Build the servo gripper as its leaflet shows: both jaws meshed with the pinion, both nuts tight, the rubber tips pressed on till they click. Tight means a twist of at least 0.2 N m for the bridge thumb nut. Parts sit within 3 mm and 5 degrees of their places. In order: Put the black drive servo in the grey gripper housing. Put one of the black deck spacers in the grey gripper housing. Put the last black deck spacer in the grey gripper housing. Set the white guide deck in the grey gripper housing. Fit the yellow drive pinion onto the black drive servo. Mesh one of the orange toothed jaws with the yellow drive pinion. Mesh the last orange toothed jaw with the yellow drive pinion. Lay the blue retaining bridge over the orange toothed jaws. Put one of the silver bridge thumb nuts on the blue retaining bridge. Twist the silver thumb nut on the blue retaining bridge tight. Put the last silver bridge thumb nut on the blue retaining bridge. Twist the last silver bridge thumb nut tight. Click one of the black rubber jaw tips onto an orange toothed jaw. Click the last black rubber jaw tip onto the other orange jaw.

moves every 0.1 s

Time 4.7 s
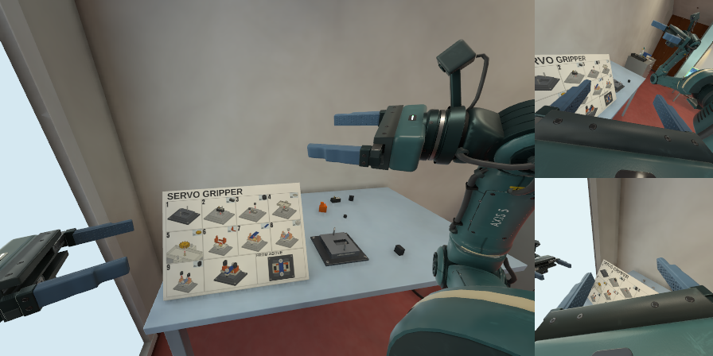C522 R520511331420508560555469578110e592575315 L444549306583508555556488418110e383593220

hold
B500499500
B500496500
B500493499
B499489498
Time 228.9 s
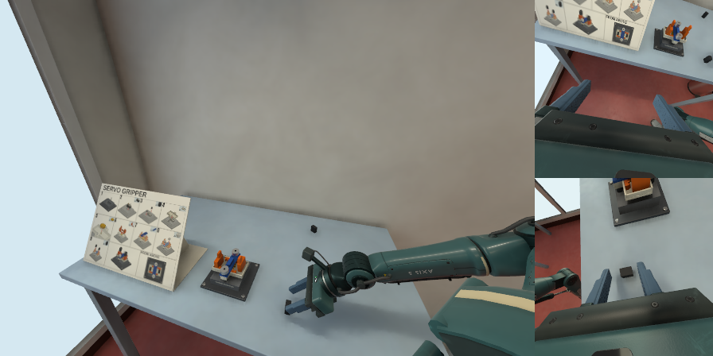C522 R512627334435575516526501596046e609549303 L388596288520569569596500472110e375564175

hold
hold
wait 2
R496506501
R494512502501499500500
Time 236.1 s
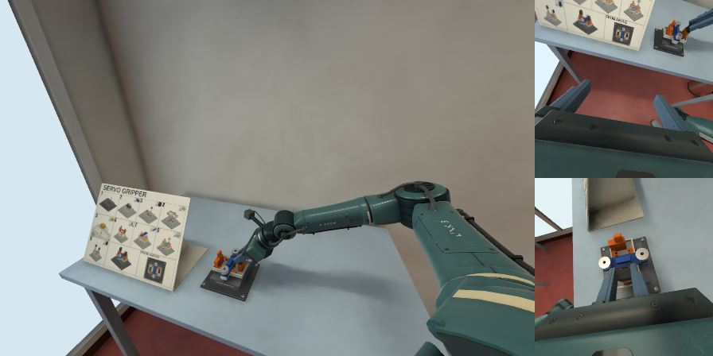C522 R472615360436574519529501596023e575547332 L388596288520569569596500472110e375564175

hold
hold
R500500501
R500501501
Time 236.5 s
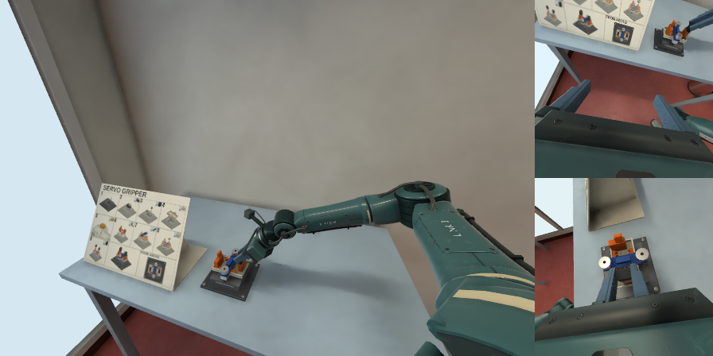C522 R472615361435574518528502596023e575547332 L388596288520569569596500472110e375564175

R500502500
hold
hold
hold
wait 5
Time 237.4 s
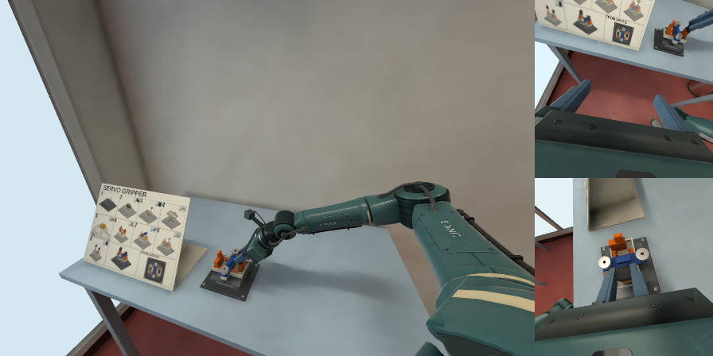C522 R472615360435574518528501596023e575548332 L388596288520569569596500472110e375564175

R500501500500500500510
R500501500500500500507
hold
hold
R500500500
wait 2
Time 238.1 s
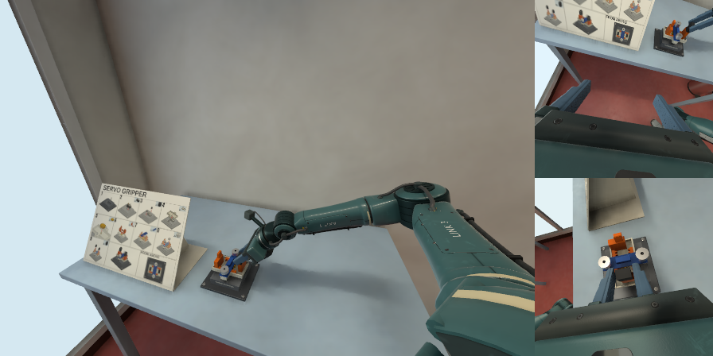C522 R472615360435574518528501596030e575548332 L388596288520569569596500472110e375564175

R500487500
R502475501500501500500e505487498 Le500500501
R511473508500502500500
R521479516500503500500
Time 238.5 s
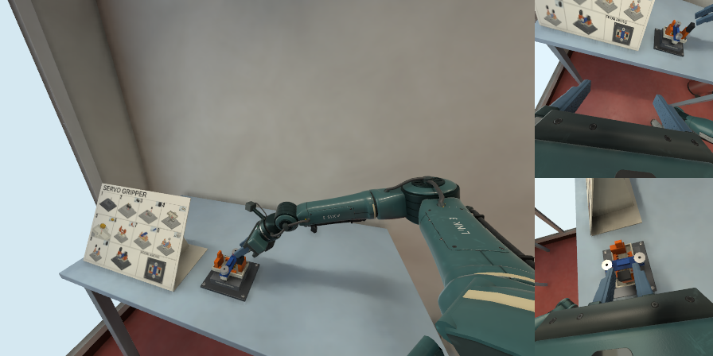C522 R474607362435574519530501595030e578544330 L388596288520569569596500472110e375564175

R532491525500506501500
R538503531501509501503
R541510532501511501500
R541511532501511502500
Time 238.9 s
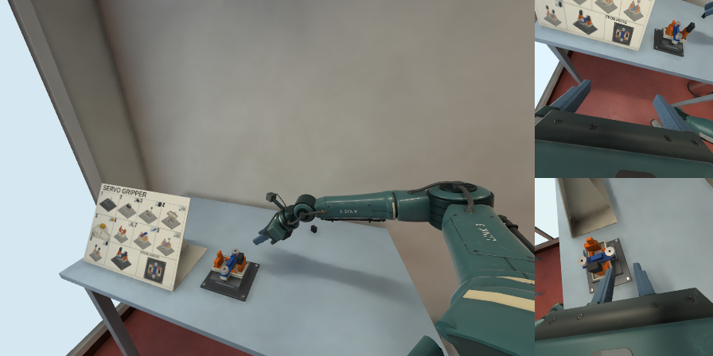C522 R490607374437573528542501591033e588545325 L388596288520569569596500472110e375564175

R542512533501511502500
R542512533501512501500e511503492
R542512532501512501500e509501493
R542511533501512501503
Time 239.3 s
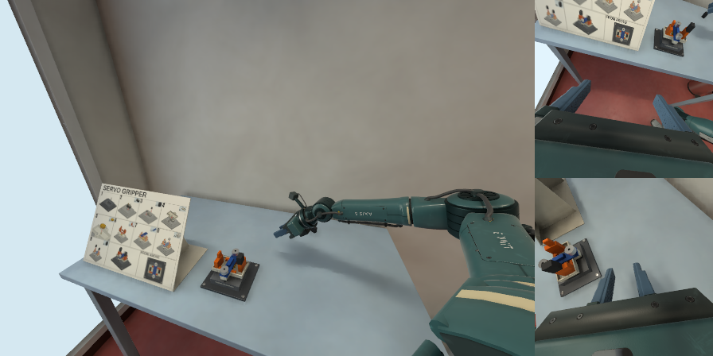C522 R508612389441571540557501582033e593547321 L388596288520569569596500472110e375564175

R542512533501511501500
R542512532501511501500
R542512532501512501500
R541511532501512501500
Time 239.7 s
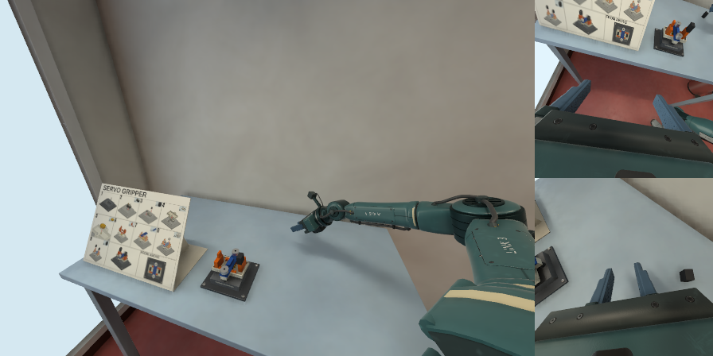C522 R527617403448569550570501571036e595550319 L388596288520569569596500472110e375564175

R538512529501510501500
R535512526501509500500
R530511523501508500500
R524510519501506500500
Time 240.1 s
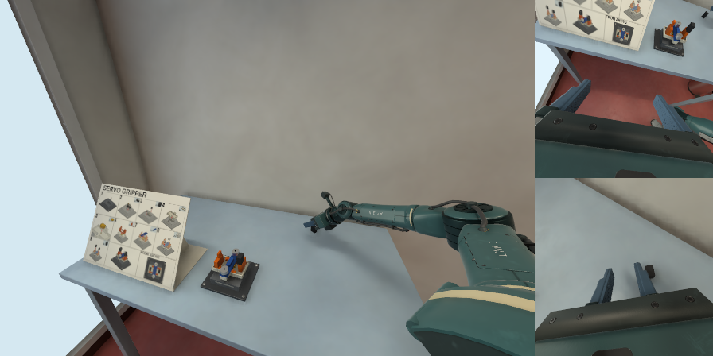C522 R542622415455568558579501561036e593554320 L388596288520569569596500472110e375564175

R519510515501504500500
R515509511501503500500
R511508508
R508506505500501500500
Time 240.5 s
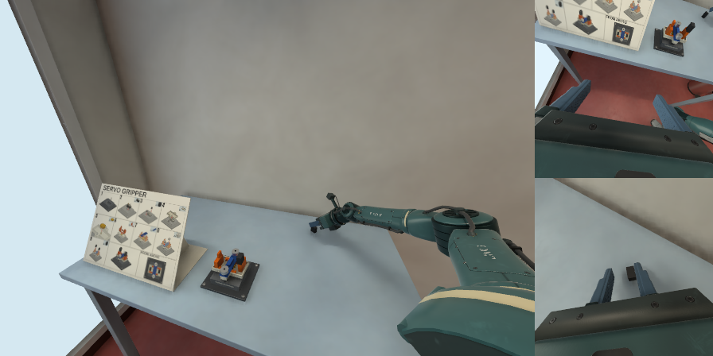C522 R549626420457567560582501557036e591558321 L388596288520569569596500472110e375564175

R505505503
R502503502
R501502501
hold
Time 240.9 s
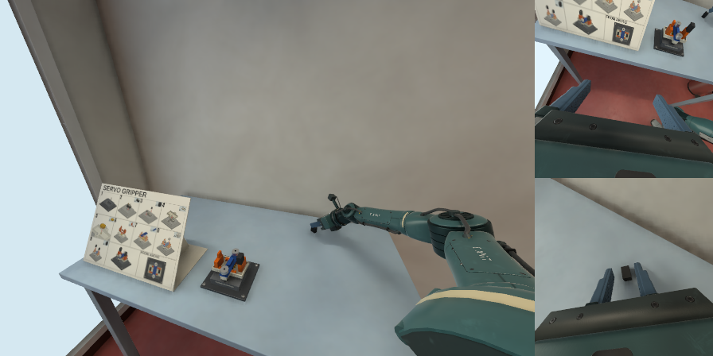C522 R551628421458568560582501557036e590559322 L388596288520569569596500472110e375564175

hold
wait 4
R500499500
hold
hold
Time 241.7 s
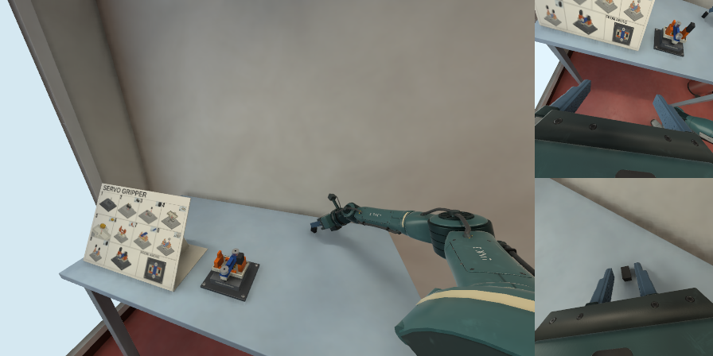C522 R551627421458567560582501557036e590559322 L388596288520569569596500472110e375564175

hold
R498505503
R496510506501499500500
R496512506
